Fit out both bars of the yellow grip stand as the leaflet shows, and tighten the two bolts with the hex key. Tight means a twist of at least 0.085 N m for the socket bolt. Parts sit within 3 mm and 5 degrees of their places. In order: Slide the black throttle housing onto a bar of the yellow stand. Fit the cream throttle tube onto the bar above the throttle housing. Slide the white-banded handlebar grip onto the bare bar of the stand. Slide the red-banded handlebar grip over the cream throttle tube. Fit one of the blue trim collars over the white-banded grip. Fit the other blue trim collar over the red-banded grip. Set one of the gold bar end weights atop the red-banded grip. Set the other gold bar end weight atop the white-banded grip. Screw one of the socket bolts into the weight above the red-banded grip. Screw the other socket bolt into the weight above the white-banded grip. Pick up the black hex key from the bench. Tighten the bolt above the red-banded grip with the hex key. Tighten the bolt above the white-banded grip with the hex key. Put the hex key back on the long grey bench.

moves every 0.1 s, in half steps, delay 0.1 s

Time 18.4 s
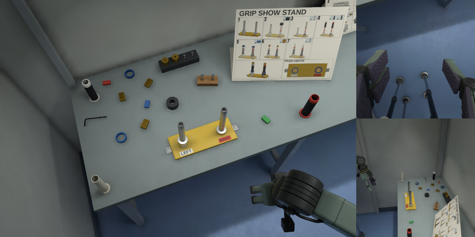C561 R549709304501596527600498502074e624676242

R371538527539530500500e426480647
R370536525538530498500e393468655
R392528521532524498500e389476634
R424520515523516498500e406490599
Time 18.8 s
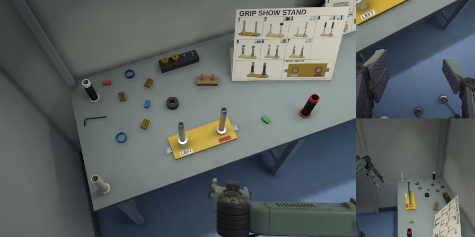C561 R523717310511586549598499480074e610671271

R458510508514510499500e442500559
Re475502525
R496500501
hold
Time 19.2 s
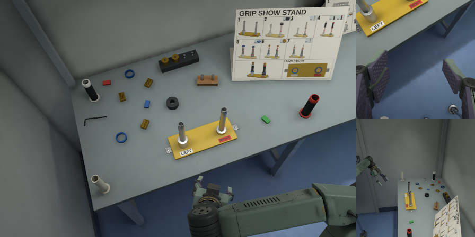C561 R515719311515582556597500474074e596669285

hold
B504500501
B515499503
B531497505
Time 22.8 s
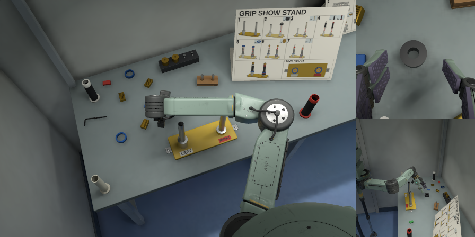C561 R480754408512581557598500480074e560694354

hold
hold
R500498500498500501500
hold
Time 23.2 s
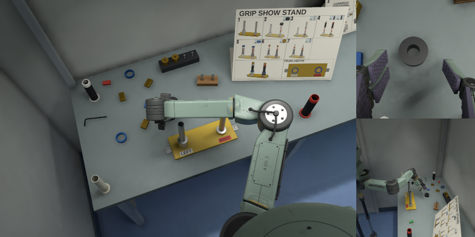C561 R480756407512582557598500480074e560696354

hold
R500502504
R498508511
R500520522
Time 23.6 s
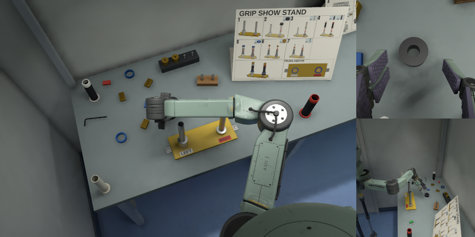C561 R480756408511582556598500480074e560696354

R503532529
R506540532
R505540528
R504530520
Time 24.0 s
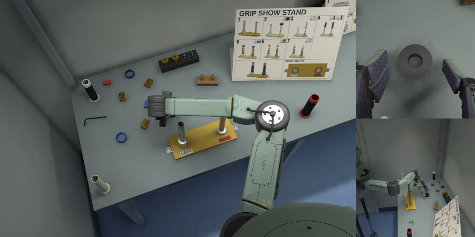C561 R480763414512582556598500480074e559699355

R501516513
hold
hold
R502500499
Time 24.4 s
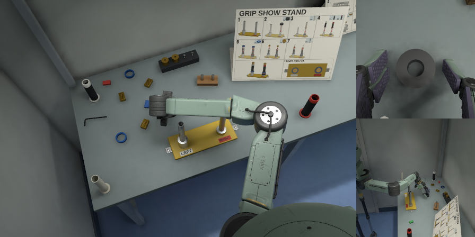C561 R480766416512582556598500480074e559702356

hold
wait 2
R500500500500500500460
R500500500500500500460
R500500500500500500460
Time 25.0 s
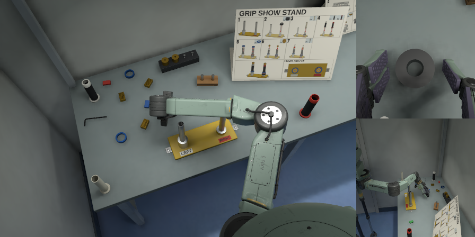C561 R481766416511582556598500480074e559702356

R500500500500500500460
R500500500500500500460
R500500500500500500460
R500500500500500500490
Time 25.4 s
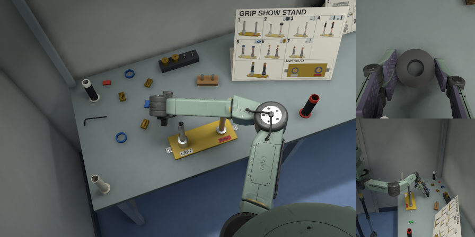C561 R481766416511582556598500480050e559702356

R500500500500500500490
R500500500500500500490
hold
hold
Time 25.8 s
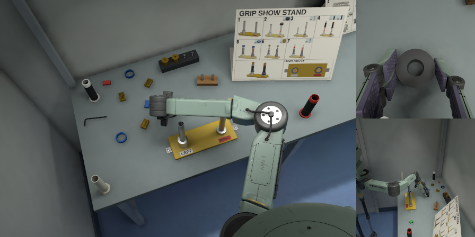C561 R481766416511582556598500480050e559702356

hold
R500488500
R500468500500498500500
R500434500496492500500
R500406500490484502500e518462486
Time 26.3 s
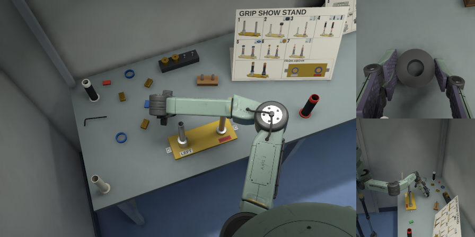C561 R481763416511582556598500480050e559700356

R498386501484472502500e523460482
R498374501478462500500e521458481
R497374499476458499500e507456484
R499370498476456499500e493462492
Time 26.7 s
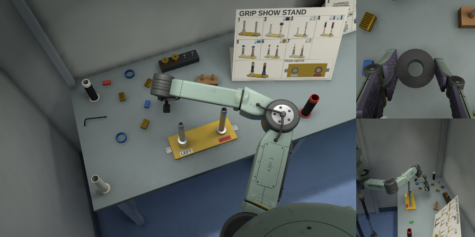C561 R480742416501588548600500499050e563692352

R500372496475456497500e477460496
R501378491474456493500
R511402472477456490500
R525426447477456490500
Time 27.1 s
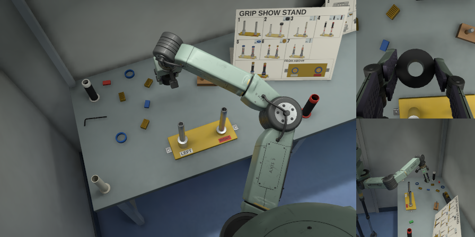C561 R480716415491595530596500529050e560684351

R542462419479456489500
R553486400480456486500
R558500389480458482500
R554504395480462482500
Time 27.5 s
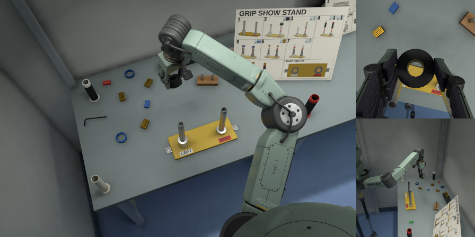C561 R488705400491599512582500558050e563680348

R540504422484470487500
R530504450490480491500
R516504475
hold
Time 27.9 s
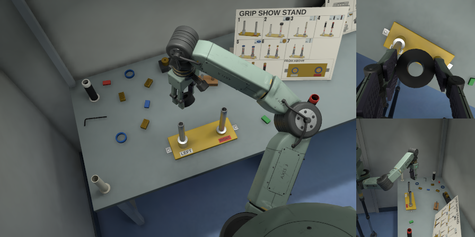C561 R496705383499600501567500575050e571680345

R499502498499500498500
hold
hold
B499496500
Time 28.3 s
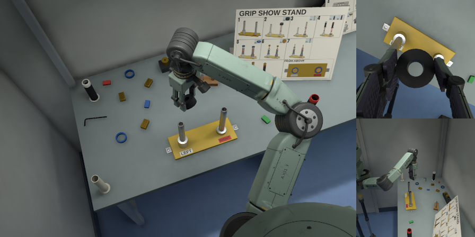C561 R497706382500600500566500575050e571680345

B500488500
B500479500
B500472500
B500467500
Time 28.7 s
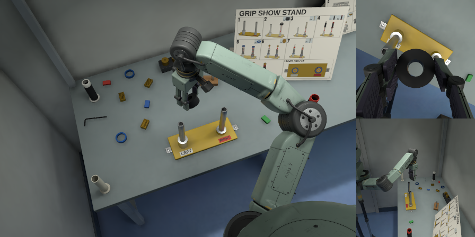C561 R500706383500600500566499575050e575680346

B500462500
B500460500
B500460499
B500463499
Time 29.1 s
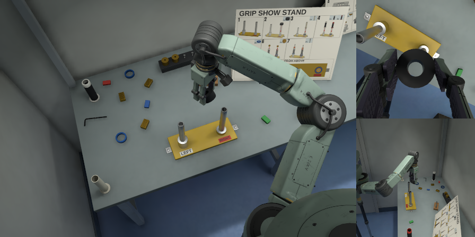C561 R515706388500600500566500575050e589680351

B500467500
B500473500
B501480500
B501489500
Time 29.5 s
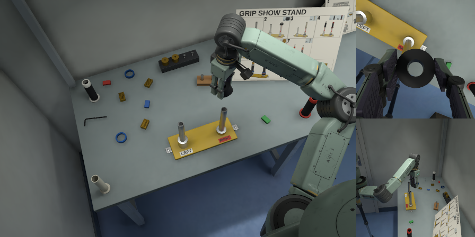C561 R528706392500600500566500575050e602681355

hold
hold
hold
hold
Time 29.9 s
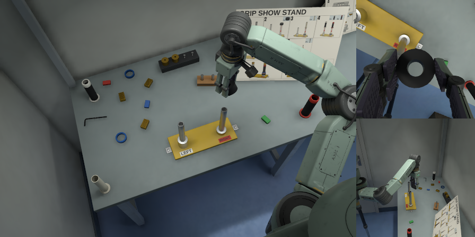C561 R531706393500600500566500575050e605681356

hold
hold
hold
R500504494505500507500
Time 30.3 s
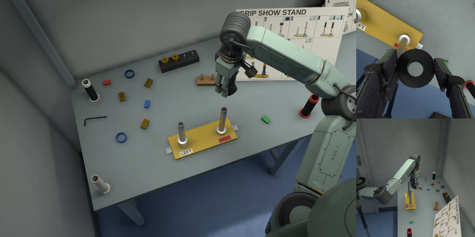C561 R531706393500600500566500575050e605681356

R499512487512500515500
R500522478523500525500
R498530468531500535500
R498534462536500542500
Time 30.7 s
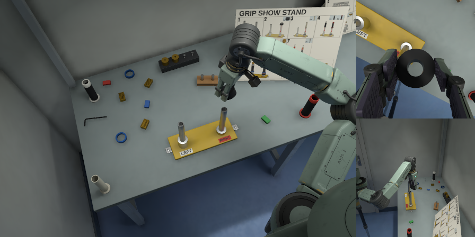C561 R530709390488599512566499575050e612684354

R497534460536500544500
R498534467530500540500
R499532475522500530500
R499524486513500516500
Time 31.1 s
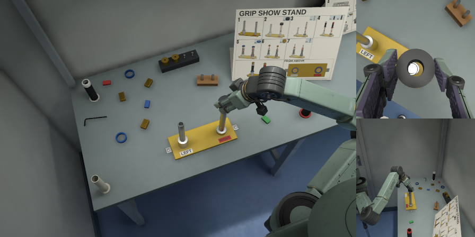C561 R530716383462586535567500575050e631702343

R497514493505500507500
R499506498501498502500
hold
R501502502500500500500
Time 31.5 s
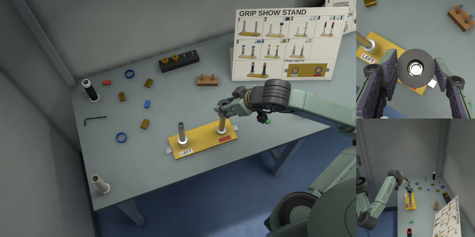C561 R530719381457582538566500575050e635710340

R500500500
hold
R500500500500502500500
R500506500500514500500
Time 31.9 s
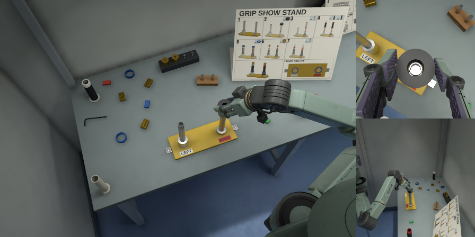C561 R530719381457582538566500575050e635710340

R497510499500526500500
R497510497499532498500
R499508496500534500500
R499508498500534500500
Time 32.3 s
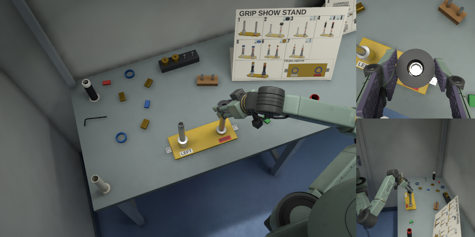C561 R529721381465582545579500562050e634705340

R501508497500534500500
R501506497497532499500
R502506499497532499500
R502506499496534500500
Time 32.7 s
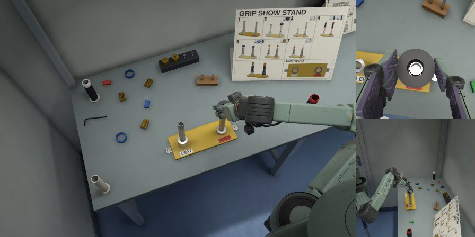C561 R529721381476581553591499542050e631697341

R500506500497534499500
R500506500497534499500
R500506500497534499500
R500506500497534499500
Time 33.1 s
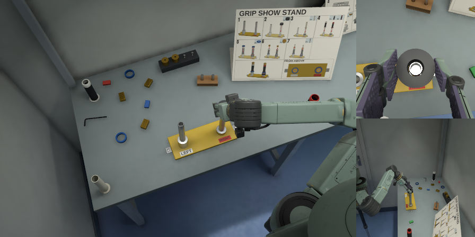C561 R529721381489581557598500518049e625688344

R500506500498532501500
R502506499498520501500
hold
hold
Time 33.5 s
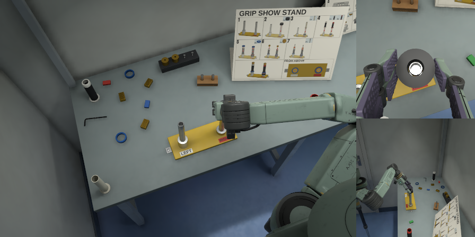C561 R529721381499581558600500501049e619681346

hold
R501506504495492498500
R502506506495484498500
R501506502496478500500
R497504499500478500500
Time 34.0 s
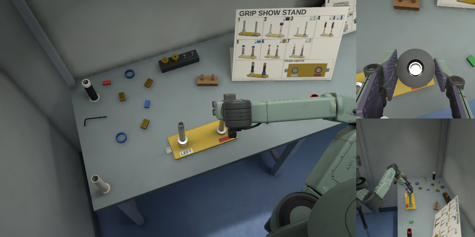C561 R529721381497582557600500506049e621682346

R500500496500478500500
R503502497500478500500
R505504496500478500500
R506506498500480500500
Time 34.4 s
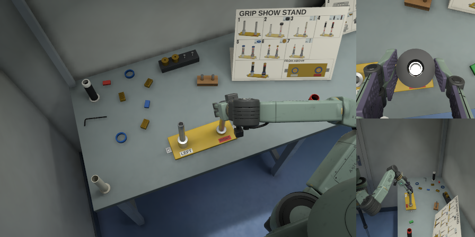C561 R529722381488582555598500522049e625688344

R504506500497480499500
R504504500497480499500
R503504501499478498500
R500504500499478498500
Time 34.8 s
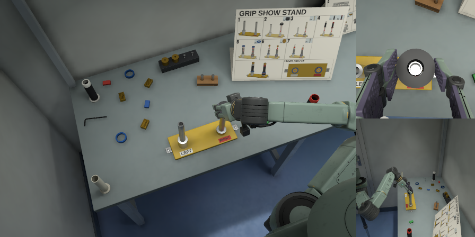C561 R529723381479582553593501536049e630694342

R500504500499480498500
R501504497500480500500
R501504497500478500500
R503506497500478500500
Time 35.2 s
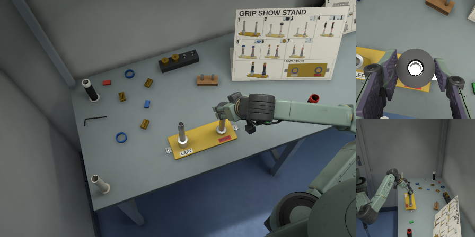C561 R529724381472582549587500549049e632699341

R504506499500478500500
R504506499500480500500
R504506499497480499500
R502506499497480499500
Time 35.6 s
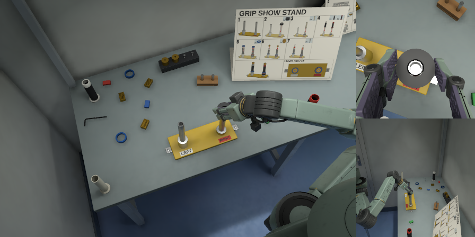C561 R530725381464582545578500562049e635706339

R502506499499478498500
R502504499500480500500
R504502499500488500500
hold
